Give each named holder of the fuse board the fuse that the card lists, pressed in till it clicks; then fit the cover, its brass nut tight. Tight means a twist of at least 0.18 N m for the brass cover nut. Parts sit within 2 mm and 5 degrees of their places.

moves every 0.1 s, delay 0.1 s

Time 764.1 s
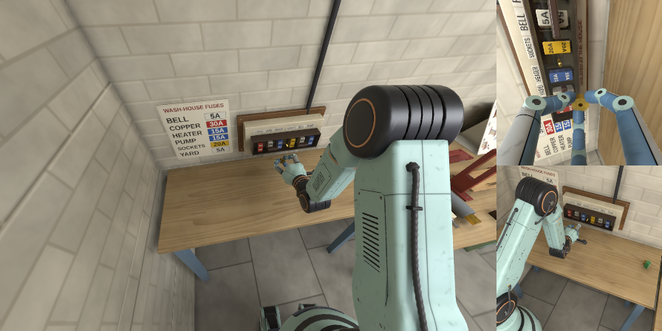C548 R542646380479525594455583468018t500486645i514509645m482509646e554543303 E497548

R519494504520500486500t499514493m527487483
R513496510517501489500
R507498515512501492500
R502499520506500495500
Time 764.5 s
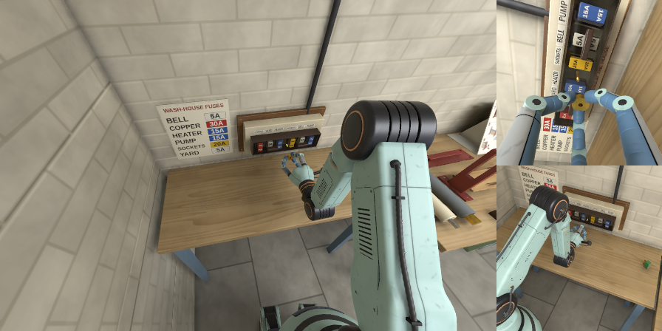C548 R549642383482504598473596491018t500486645i514509645m482510647e559552310 E497548

R498499523502500497500
R496500518t499513493
R497501512
R499500506
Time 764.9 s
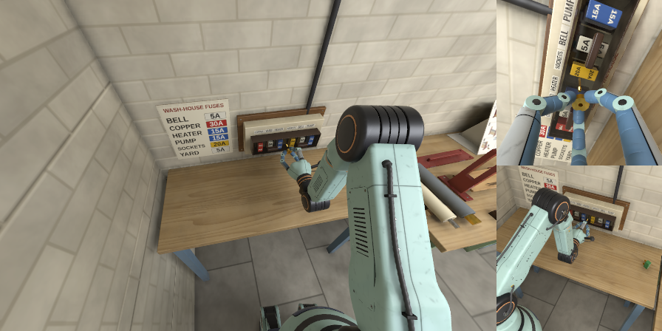C548 R549642391482501598477597495018t500486645i514509645m482510647e558556313 E497548

Rt499513493m528487482
Rt499513493
Rt499513494i479493489
Rt499513494
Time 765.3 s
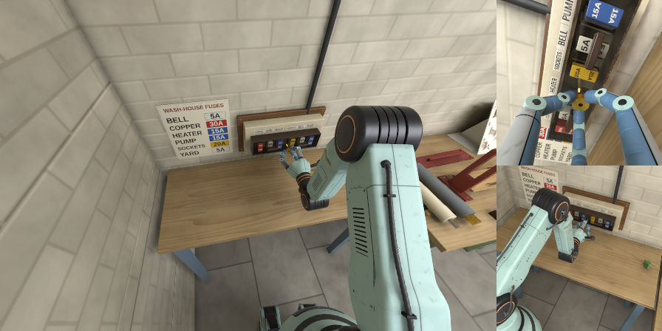C548 R549642392482501598477597494018t500486645i514509645m482510646e558556313 E497548

R500499502t499513494
R500499503500499500500t499513493
R500499504500497500500t498512493
R501499505500497499500t498512493
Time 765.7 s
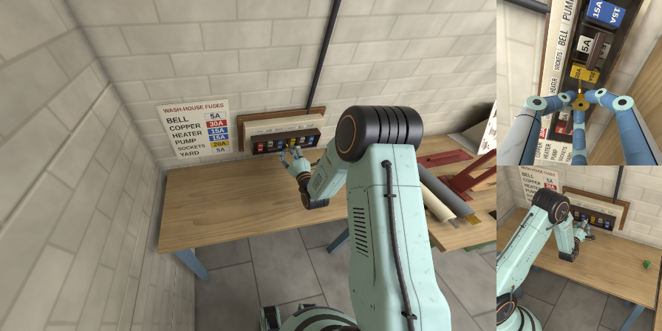C548 R549642393481501598477597494018t500486645i514509645m482510646e558556313 E497548

R501499506499498499500t498512493
R500499506t498512494
R499499505500499500500t498512494
R499500505t498512494m528487481
